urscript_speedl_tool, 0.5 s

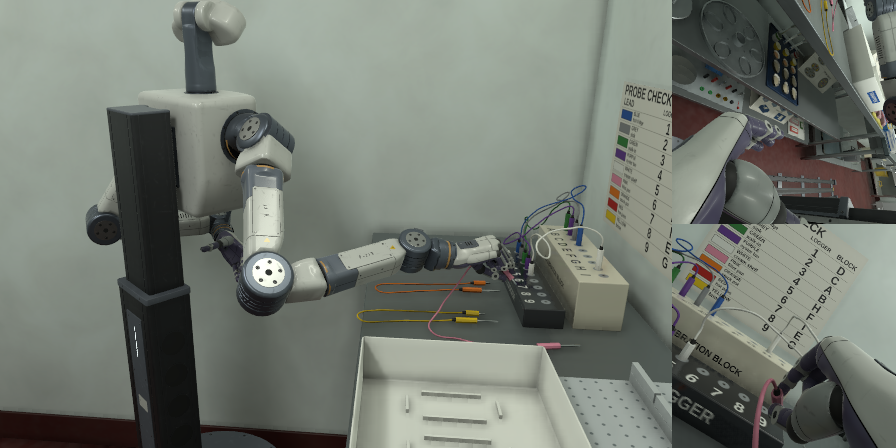R 368 487 1154, 70 71 9, 71 -71 0, 1, tips 15 37 124, 16 60 125, 6 45 64, -10 42 57, -22 41 52. L -299 576 1449, -24 4 -97, -87 -46 20, 96, tips 15 12 123, 21 -106 124, 4 -106 125, -13 -107 122, -28 -104 102. Base. Camera 591, 0 31 95, 100 -1 0

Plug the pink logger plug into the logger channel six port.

speedl(in_tool([0.069, 0.065, 0.025, 0.39, 0.22, 1.01]), a=5) # right
rq_move(255) # right
set_thumb([0.000, 0.000, 0.000]) # right
set_index([0.000, 0.000, 0.000]) # right
set_middle([0.000, 0.000, 0.002]) # right
set_ring([0.000, 0.000, 0.000]) # right
set_little([0.000, 0.000, 0.000]) # right
speedl(in_tool([0.000, 0.000, 0.000, 0.00, 0.00, 0.00]), a=5) # left
rq_move(0) # left
set_thumb([0.000, 0.000, 0.000]) # left
set_index([0.000, 0.000, 0.000]) # left
set_middle([0.000, 0.000, 0.000]) # left
set_ring([0.000, 0.000, 0.000]) # left
set_little([0.000, 0.000, 0.000]) # left
set_base([0.000, 0.000, 0.000])
